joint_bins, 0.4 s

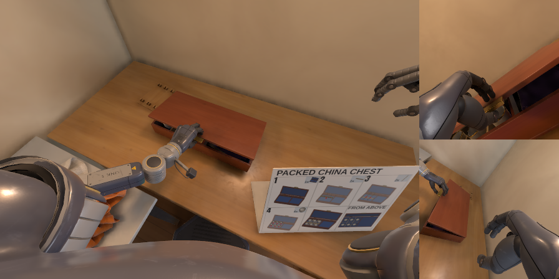R joints 62 66 -20 86 93 -115 -38, 428 -360 1198, 15 21 -97, 55 79 26, 42, tips 15 18 125, 24 75 125, 6 75 125, -10 40 66, -21 39 60. L joints 83 51 -137 115 -47 -36 91, 444 117 909, 54 -19 -82, -77 27 -57, 24, tips 15 -27 125, 24 -66 125, 7 -66 125, -10 -40 66, -21 -39 60. Torso joints 631. Base. Head 9 59. Camera 100 10 1477, 51 8 -86, 16 -99 0

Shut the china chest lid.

128 128 128 128 128 128 128 111 128 128 128 128 128 128 128 128 128 128 128 128 128 128 128 142 116 117 114 97 138 145 69 128 131 128 128 126 128 128 126 128 128 128 128 128 128 128 128 128 128 128 128 128
